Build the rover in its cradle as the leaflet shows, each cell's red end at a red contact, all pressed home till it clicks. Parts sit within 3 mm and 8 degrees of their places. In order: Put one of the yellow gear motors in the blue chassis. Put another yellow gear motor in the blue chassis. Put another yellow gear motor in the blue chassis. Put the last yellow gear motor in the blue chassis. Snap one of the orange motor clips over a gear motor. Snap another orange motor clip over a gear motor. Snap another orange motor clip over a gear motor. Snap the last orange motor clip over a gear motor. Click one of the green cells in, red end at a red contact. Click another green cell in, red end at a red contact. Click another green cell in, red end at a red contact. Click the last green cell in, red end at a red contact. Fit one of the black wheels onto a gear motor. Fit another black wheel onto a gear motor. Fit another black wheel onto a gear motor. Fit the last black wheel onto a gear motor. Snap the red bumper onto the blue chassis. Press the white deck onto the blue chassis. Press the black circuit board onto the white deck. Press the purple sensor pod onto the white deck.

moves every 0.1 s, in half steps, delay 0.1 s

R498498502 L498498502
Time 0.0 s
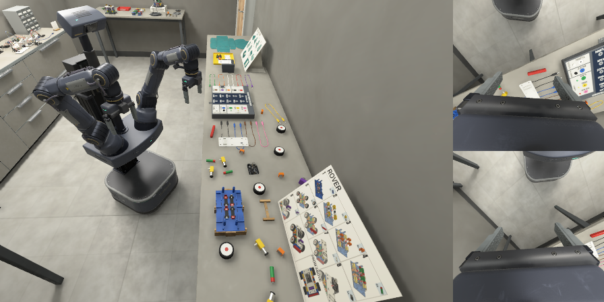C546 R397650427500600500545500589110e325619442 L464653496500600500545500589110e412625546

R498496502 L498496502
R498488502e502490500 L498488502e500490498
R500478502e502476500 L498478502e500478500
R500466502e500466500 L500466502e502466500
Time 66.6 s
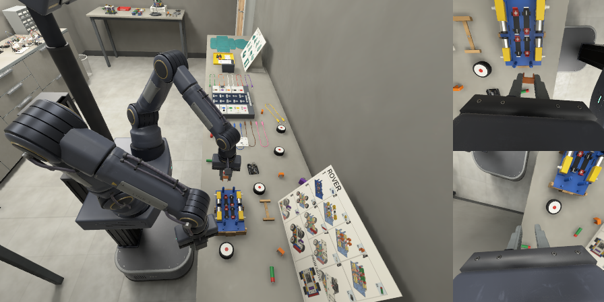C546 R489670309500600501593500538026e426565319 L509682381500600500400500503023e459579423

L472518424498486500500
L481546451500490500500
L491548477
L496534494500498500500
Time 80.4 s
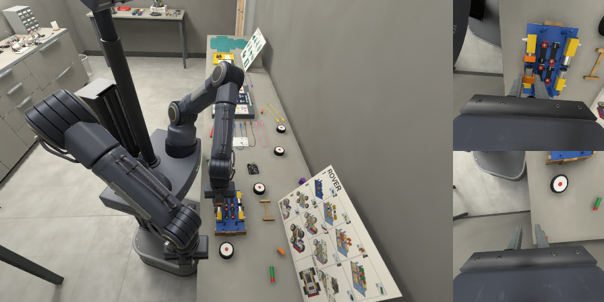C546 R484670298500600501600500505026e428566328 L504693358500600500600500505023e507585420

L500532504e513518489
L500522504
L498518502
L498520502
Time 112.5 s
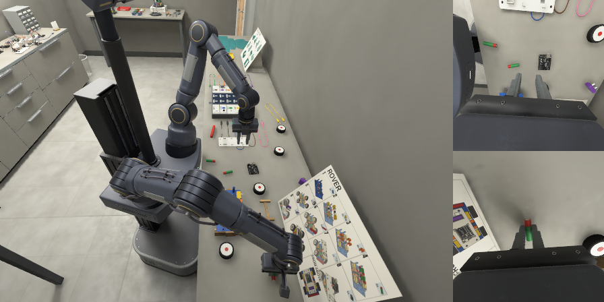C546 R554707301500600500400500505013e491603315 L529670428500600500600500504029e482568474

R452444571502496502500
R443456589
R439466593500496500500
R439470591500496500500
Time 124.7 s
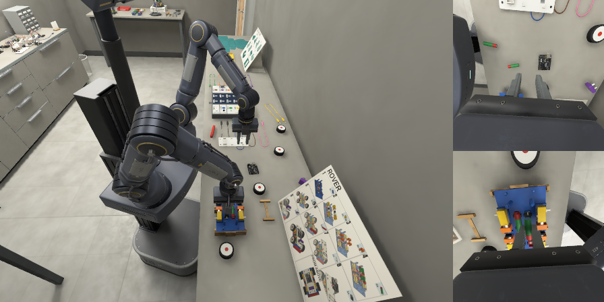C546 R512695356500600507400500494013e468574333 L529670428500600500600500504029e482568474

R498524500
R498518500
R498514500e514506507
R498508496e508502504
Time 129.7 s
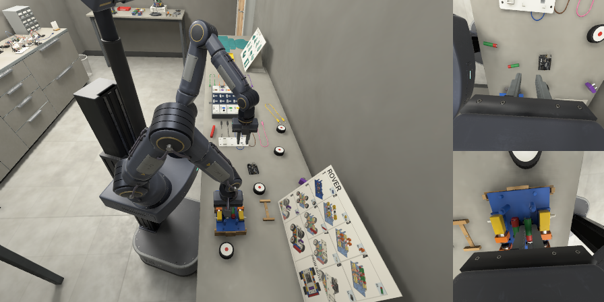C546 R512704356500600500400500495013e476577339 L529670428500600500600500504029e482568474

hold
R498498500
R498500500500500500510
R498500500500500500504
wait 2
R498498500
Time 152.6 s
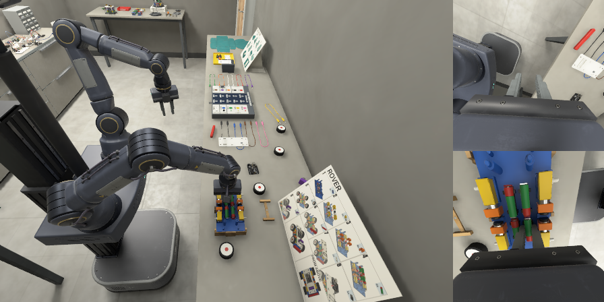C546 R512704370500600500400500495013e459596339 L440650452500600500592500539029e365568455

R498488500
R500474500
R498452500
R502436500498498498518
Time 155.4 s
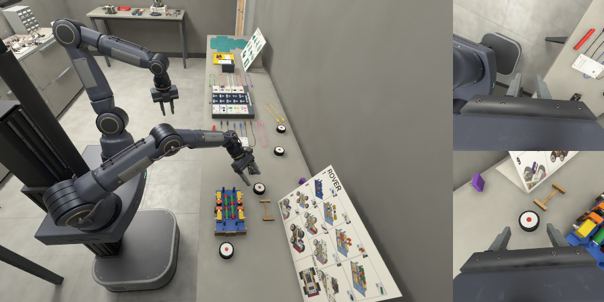C546 R545701398557571458440500420077e456625380 L440650452500600500592500539029e365568455

R525536475
R534544472
R530538474
R521526479
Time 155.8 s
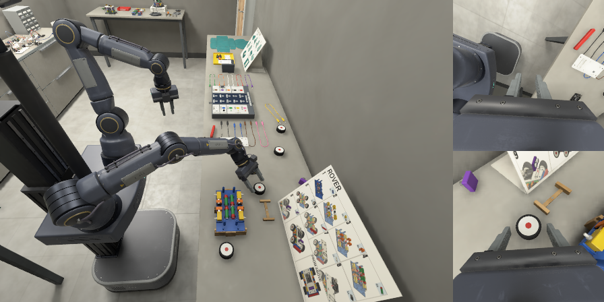C546 R551709393556571458440500420077e459632378 L440650452500600500592500539029e365568455

R509510490
hold
hold
R498498498500500498460
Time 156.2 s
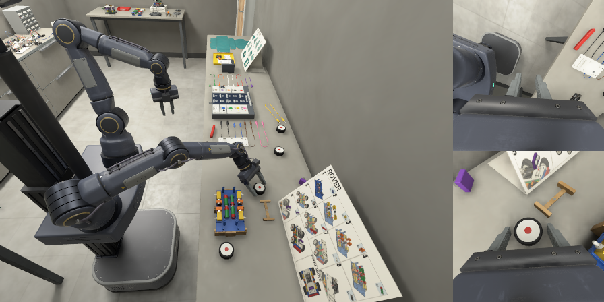C546 R553712391557571458440500420077e461637377 L440650452500600500592500539029e365568455

R498498498500500498460
R498498498500500500460
R498498498500500500460
R498500498500500500460
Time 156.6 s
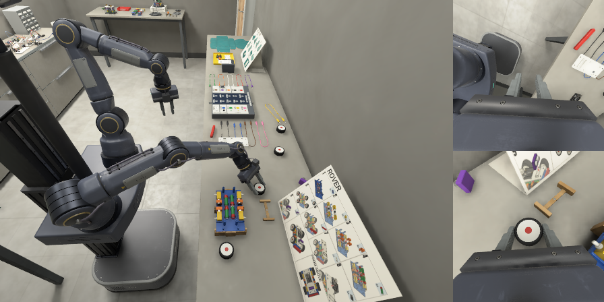C546 R553712391557571458440500420057e461636377 L440650452500600500592500539029e365568455

R498500498500500500490
R498500498500500500490
R498500498500500500490
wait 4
R498486498
R498470498502500500500
R498442498506504496500
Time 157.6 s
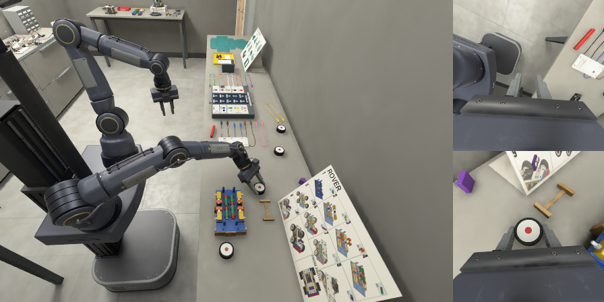C546 R553710391557570458440500420056e460636377 L440650452500600500592500539029e365568455

R494424496515512491500
R486418491527524483500
R479426485539532478500
R467436476545538474500
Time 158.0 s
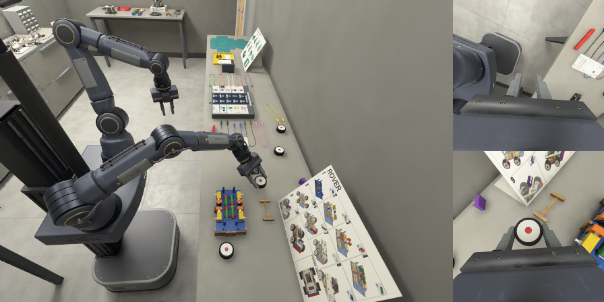C546 R552697391558571461434513426056e458622375 L440650452500600500592500539029e365568455

R456448467547538475500
R448464461545538476500e448414493
R444476459547540479500
R440484457549540479500
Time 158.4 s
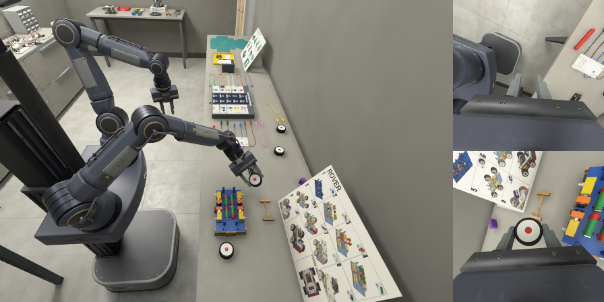C546 R542685384562572470423550461056e449601372 L440650452500600500592500539029e365567455

R438488455547540481500
R436488454549540483500
R438490455549540483500
R440490455549540485500
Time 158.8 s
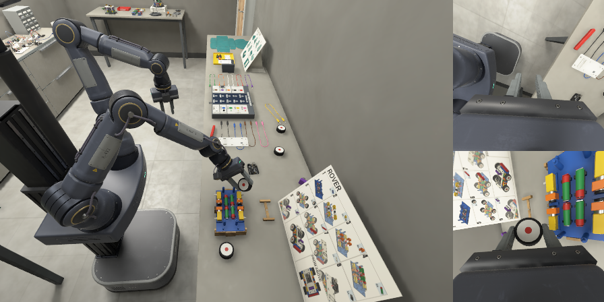C546 R531683376565573477425566500056e437589372 L440650452500600500592500539029e365567455

R438490455551540485500
R438490457551538487500
R440488457551538489500
R438488455553540489500
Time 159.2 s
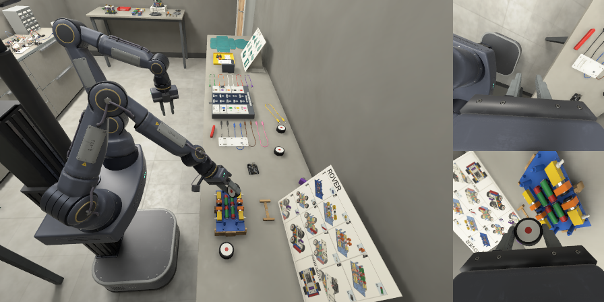C546 R517681365567573486441564550056e424583376 L440650452500600500592500539029e365567455

R438490455551540491500
R438490455552540493500
R440490455552538493500
R440494457552538495500
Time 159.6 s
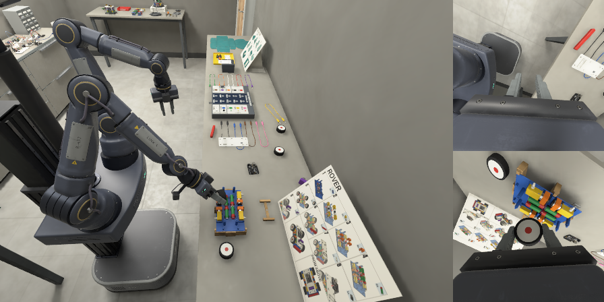C546 R506679357569572493462544581056e415578373 L440650452500600500592500539029e365567455

R440504459550536497500
R452526465546534499500
R467546476540528498500
R485548489524516499500
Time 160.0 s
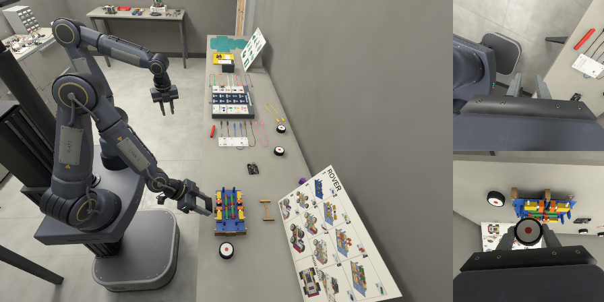C546 R494682348571571502490507599056e415573364 L439650452500600500592500539029e365567455

R494536496
R496518498
R496504500500500500500
hold
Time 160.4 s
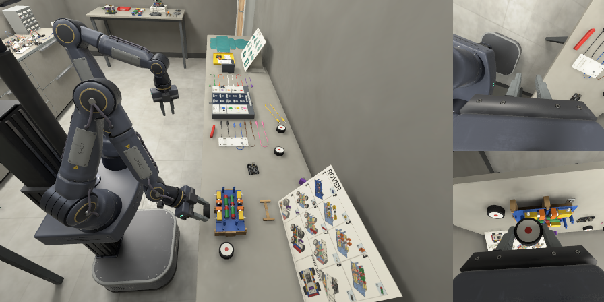C546 R492688347571571504494500600056e423577366 L440650452500600500592500539029e365567455

hold
R500508498
R502518498
R502534500
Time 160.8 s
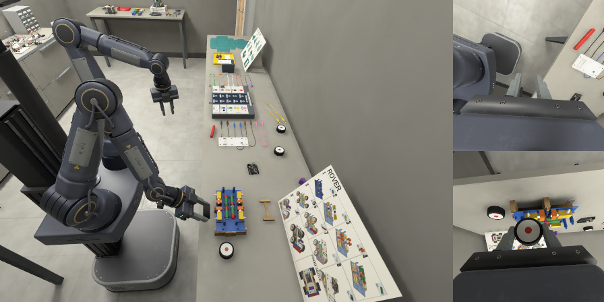C546 R492690347571571504495500600056e424577367 L440650452500600500592500539029e365567455

R502548502
R504556500
R504556500
R508538500
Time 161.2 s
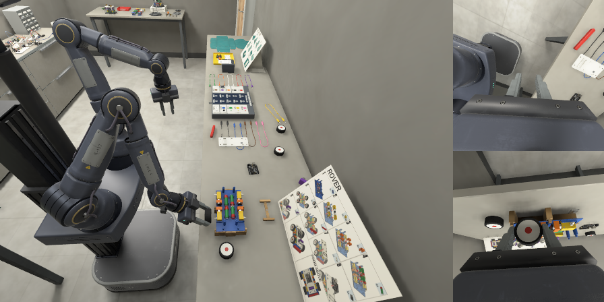C546 R493699348571571503495500600056e433587373 L440650452500600500592500539029e365567455

R510518499
R510504499
R510500499
R510498499
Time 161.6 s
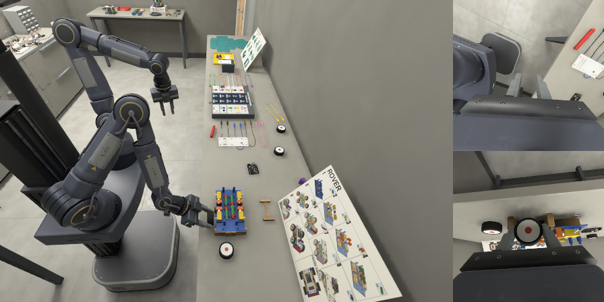C546 R496704348571571504495500600056e438592375 L440650452500600500592500539029e365567455

R508498498e500502502
R506498500
hold
hold
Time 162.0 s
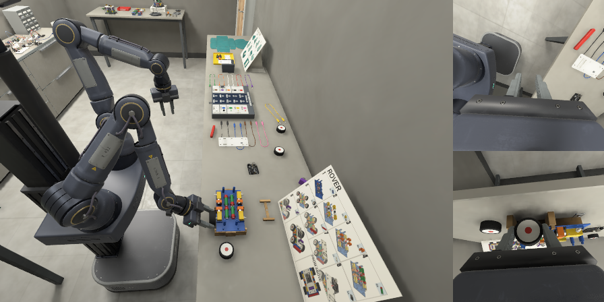C546 R498704348571571504495500600056e438592375 L440650452500600500592500539029e365567455

R508500500
R518500499
R524500499
R532500502
hold
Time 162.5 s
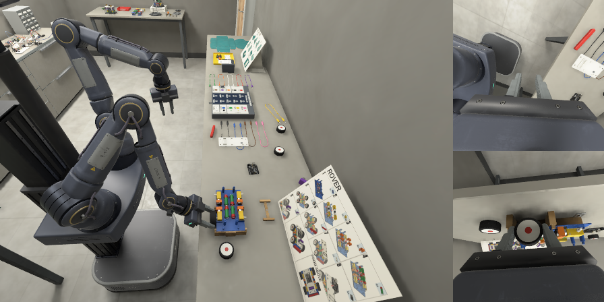C546 R498704348570571504494500600056e439592374 L439650452500600500592500539029e365567455

R528502502
R516500501
R502500500
R494500500
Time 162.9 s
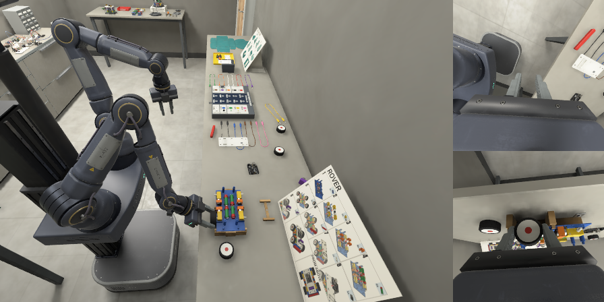C546 R498704348569572504494500600056e439592373 L439650452500600500592500539029e365567455

R488498499
R486498499
hold
hold
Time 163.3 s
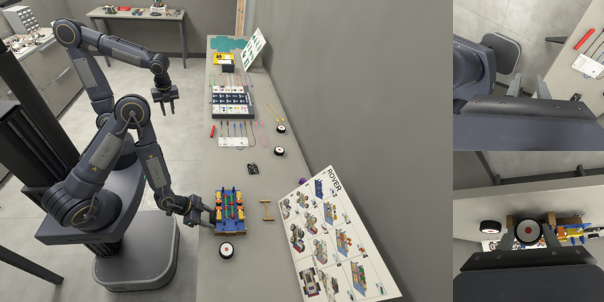C546 R498704348571570503495500600056e438592375 L440650452500600500592500539029e365567455

R498498500
R502498500500500502510
hold
R502498500
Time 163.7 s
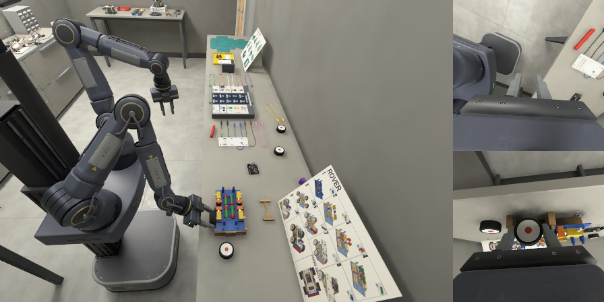C546 R498704348571571503495500600056e438592375 L439650452500600500592500539029e365567455

R500500498
R498498498
R488490497
R478478497
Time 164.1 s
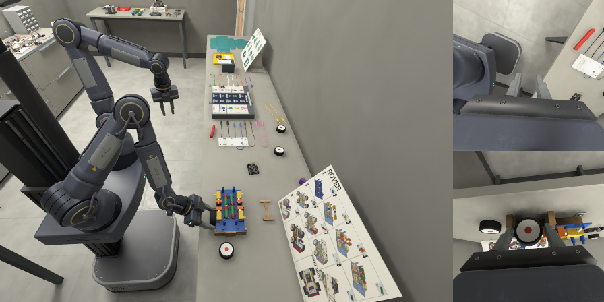C546 R498704348570571503495500600066e438592374 L440650452500600500592500539029e365567455

R462464496496492500500e460466494
R454452495490484501500e449454485
R460458492480468503500e457454474
R477470489470452506503e476462465
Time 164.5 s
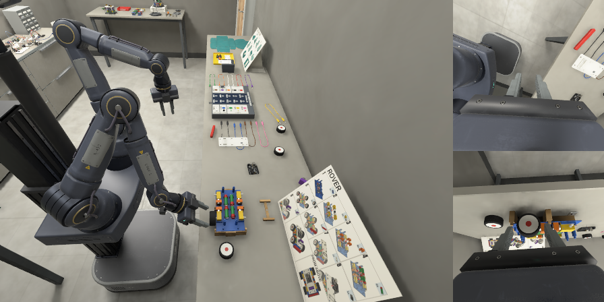C546 R492697348570571505489504599066e430585372 L440650452500600500592500539029e365568455

R493482484466446506500
R503484480466444504500
R507492478468444502500
R511494479470440500505e518494463
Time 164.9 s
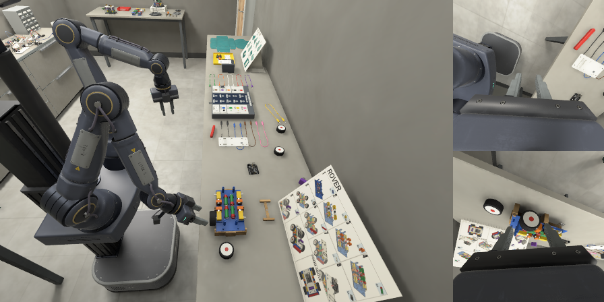C546 R489692345564576513454525585066e428578364 L440650452500600500592500539029e365567455

R513496479470442500500e522500471
R513498479470442498500e521502475
R513498481472440496500e525506477
R513500481474440495500e525510481
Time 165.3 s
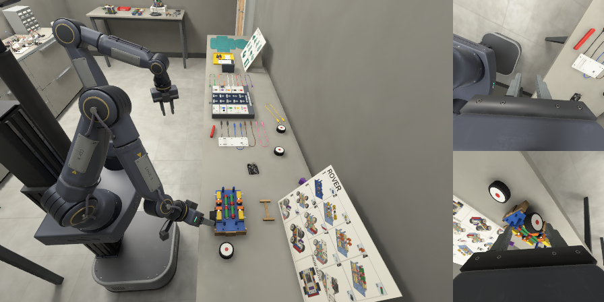C546 R492691340556580521423541550071e432577357 L440650452500600500592500539029e365567455

R513498483476440495500e525510485
R513498481476440493503e525512485
R513498481478438491500e527514483
R513498481480440491504e527514483
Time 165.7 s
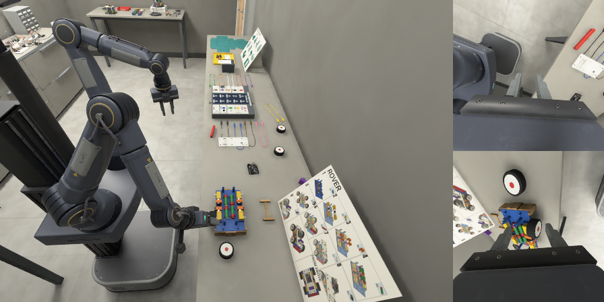C546 R496691336548582530413550503071e438580354 L440650452500600500592500539029e365567455

R513496481481438489500e527514481
R513496481481438487500
R513498481483438485500
R515498481485438485500
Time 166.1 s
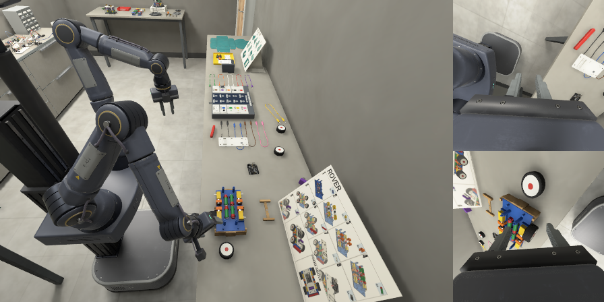C546 R499691332539584538427553457075e443583350 L440650452500600500592500539029e365567455

R515498479487438485500
R513496481489438483500e528518473
R513496481491438481500e526518473
R513496481491438479500e526520469
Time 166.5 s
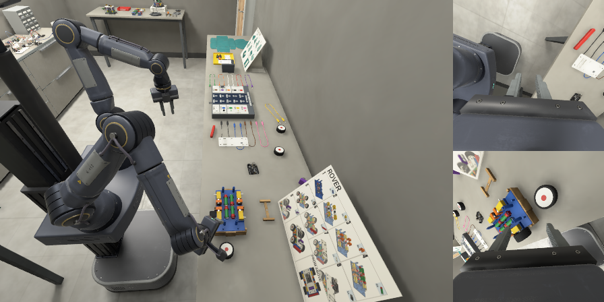C546 R502691328529584545461554425075e449586344 L440650452500600500592500539029e365567455

R513498481493438478500
R513496481495438478500
R515496481495438478500
R515496481497440476500
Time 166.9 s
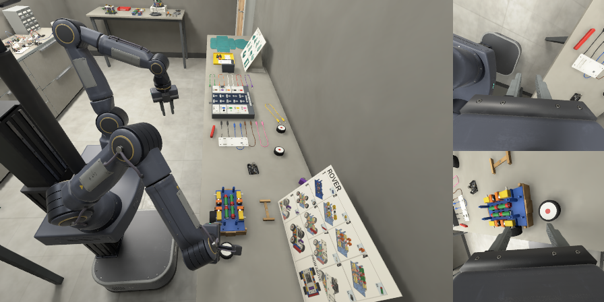C546 R505690324520583552507552415075e454590336 L440650452500600500592500539029e365567455

R513496481499440474500
R511496479501440474500
R513496479503438474500e522530467
R513498481504440472500e522534469
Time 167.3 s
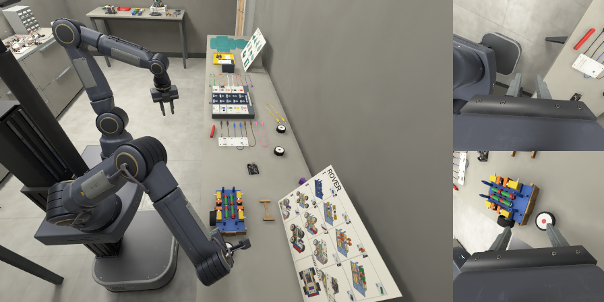C546 R509690320510581558553545428075e458594328 L440650452500600500592500539029e365567455

R513498481506440470500
R513498481508442470500
R513502481510442470500
R513508483510444470500
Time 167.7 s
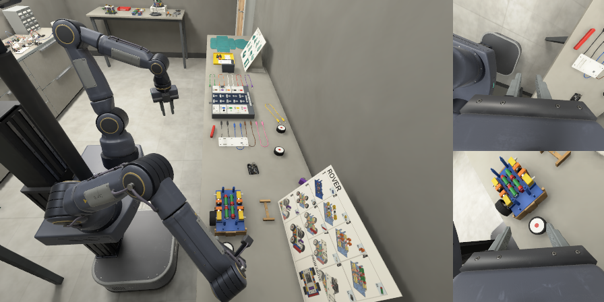C546 R512690316499578563586533462075e462601321 L440650452500600500592500539029e365568455

R509514484512444469500
R507518488514446469500
R502528492516450471500
R502538496513458475500
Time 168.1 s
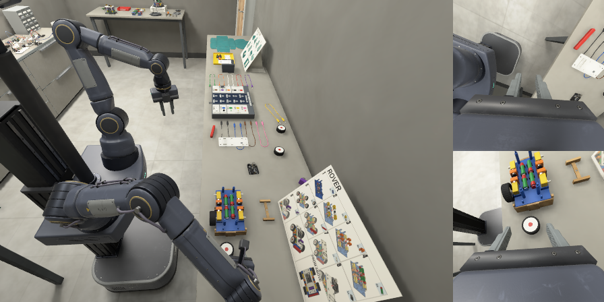C546 R514692313490574567599515498075e466610313 L440650452500600500592500539029e365568455

R500540498509474484500
R500532498502492494500
R498516500
hold
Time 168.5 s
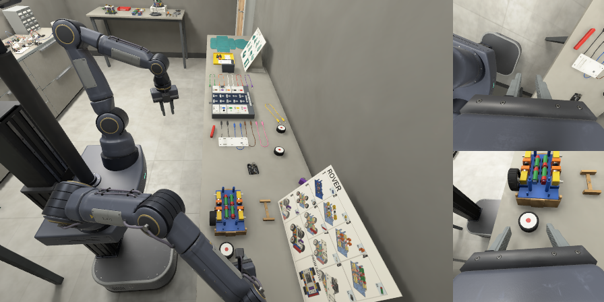C546 R515700311483570569597500524075e469619309 L440650452500600500592500539029e365568455

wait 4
R498498502
hold
hold
R498498502
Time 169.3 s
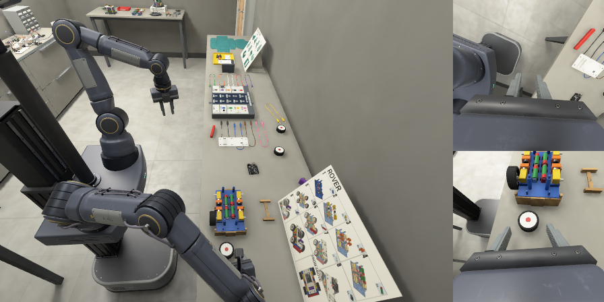C546 R515701312484571569597500523075e469619309 L440650452500600500592500539029e365568455

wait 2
R497506510
R495518520
R490534534
R488544541
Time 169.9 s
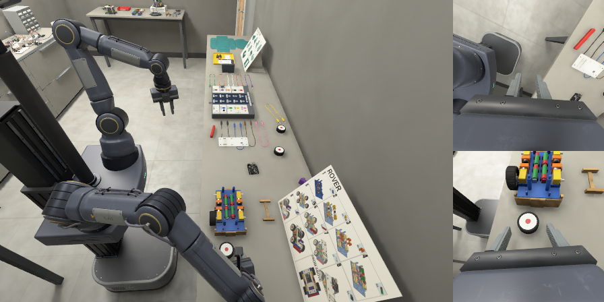C546 R514703314484571569597500523075e469619310 L440650452500600500592500539029e365568455

R488538537
R490526528
R495512514
hold
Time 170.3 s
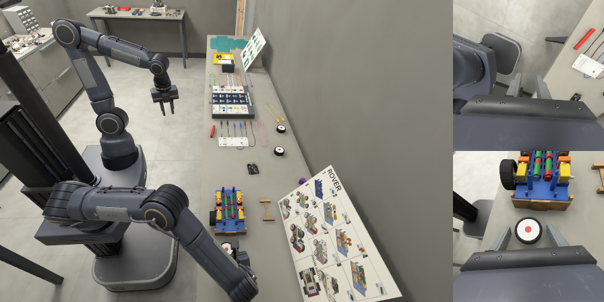C546 R512711321484571569597500523075e470621314 L440650452500600500592500539029e365568455

hold
R498498500500500498460
R498498500500500500460
R498498500500500500460
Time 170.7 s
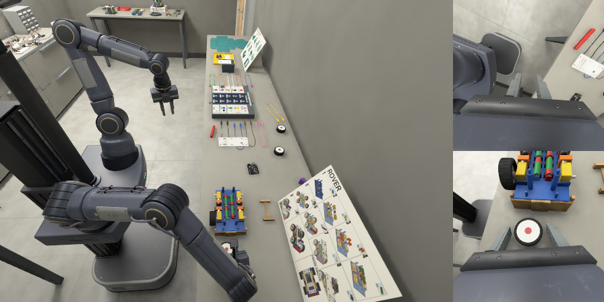C546 R512712322484571569597500523075e470621314 L440650452500600500592500539029e365568455

R498498500500500500460
R498498500500500500460
R500498500500500500490
R500498500500500500490
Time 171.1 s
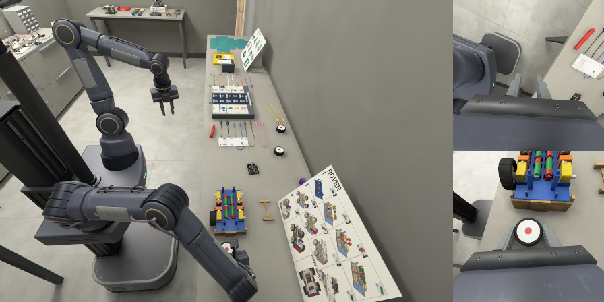C546 R512711322484571569597500523056e470621314 L440650452500600500592500539029e365568455

R498498500500500500490
hold
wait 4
R498486500
R498470500
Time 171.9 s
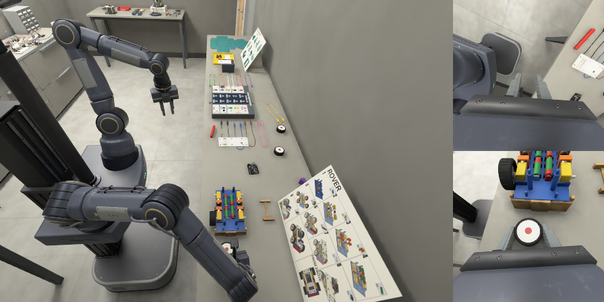C546 R512711322484571569597500523056e470621314 L440650452500600500592500539029e365568455

R498448502498508504500
R498434504493520512500
R498438504489536521500e482446527
R498454506486548529500e484454533
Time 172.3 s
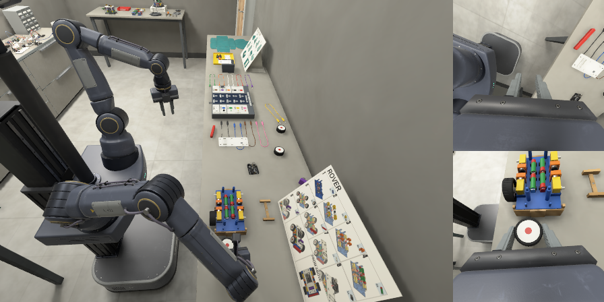C546 R512700322487572568599506513056e468613316 L440650452500600500592500539029e365568455

R497462510486554531500e482456533
R495466512488554529500e478456533
R493468516490556530500
R493470518490558530500
